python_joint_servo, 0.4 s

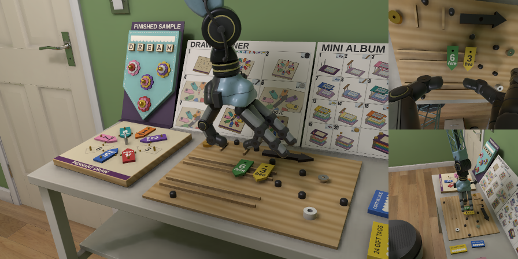R joints 13 72 -24 94 54 23 26, 626 -361 96, 0 -7 -100, -13 -99 7, 40, tips 0 -33 158, 30 124 157, 0 31 161, -30 125 157. Torso joints 817. Camera -135 -589 495, 84 36 -40, 36 -93 -8
arm.servo_j([0.229, 1.261, -0.414, 1.634, 0.935, 0.406, 0.454])
arm.gripper.move(0.040)
arm.move_thumb(0.000, -0.033, 0.158)
arm.move_index(0.030, 0.124, 0.157)
arm.move_middle(0.000, 0.031, 0.161)
arm.move_ring(-0.030, 0.125, 0.157)
torso.move(0.817)

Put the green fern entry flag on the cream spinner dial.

arm.servo_j([0.179, 1.298, -0.456, 1.586, 0.927, 0.419, 0.527])
arm.move_thumb(0.000, -0.034, 0.158)
arm.move_middle(0.000, 0.031, 0.160)
arm.move_ring(-0.030, 0.126, 0.156)
